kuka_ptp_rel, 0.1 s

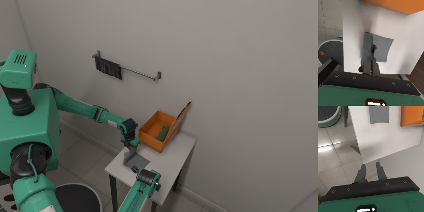R joints 74 71 -81 117 79 -61 -83, 556 -314 161, 33 27 -90, 69 59 43, 31. L joints 48 11 -57 104 -133 110 -71, 517 -25 103, 8 -10 -99, 63 -77 13, 3. Torso joints 654. Base. Camera 312 -755 1063, 35 71 -61, 93 -36 10

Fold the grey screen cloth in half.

R: PTP_REL {A1 -0.07, A2 -0.01, A3 -0.04, A4 0.00, A5 -0.08, A6 0.08, A7 0.02}
L: PTP_REL {A1 2.42, A2 -1.58, A3 -2.15, A4 -4.30, A5 2.35, A6 0.53, A7 0.33}
L: GRIP(4.0)
